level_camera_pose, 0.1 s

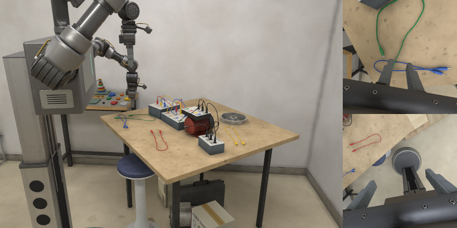R -180 185 1226, 0 100 0, 10 0 -99, 110. L -274 586 1848, -5 98 19, 1 19 -98, 28. Base. Camera 709, 0 34 94, 100 0 0
R455546556500600500510500401110 L432647712495598519501519402028 B500500500

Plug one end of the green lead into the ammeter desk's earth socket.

L418649716481597513492512401029
